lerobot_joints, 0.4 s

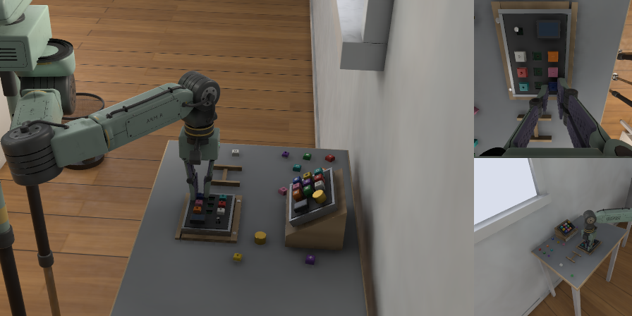R joints 88 96 -80 126 101 -94 -44, 576 -156 844, 1 0 -100, -99 11 -1, 15. Torso joints 591. Base. Camera 603 -1417 1694, 4 85 -52, 100 -3 2
{"j1.pos": 87.7, "j2.pos": 96.4, "j3.pos": -80.2, "j4.pos": 125.7, "j5.pos": 100.7, "j6.pos": -94.0, "j7.pos": -44.4, "grip.pos": 12, "t1.pos": 591.3, "forward.pos": 0.0, "left.pos": 0.0, "turn_left.pos": 0.0}

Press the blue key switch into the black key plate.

{"j1.pos": 87.6, "j2.pos": 96.2, "j3.pos": -80.0, "j4.pos": 125.5, "j5.pos": 101.2, "j6.pos": -94.3, "j7.pos": -44.5, "grip.pos": 25, "t1.pos": 590.7, "forward.pos": -0.1, "left.pos": 0.0, "turn_left.pos": 0.0}
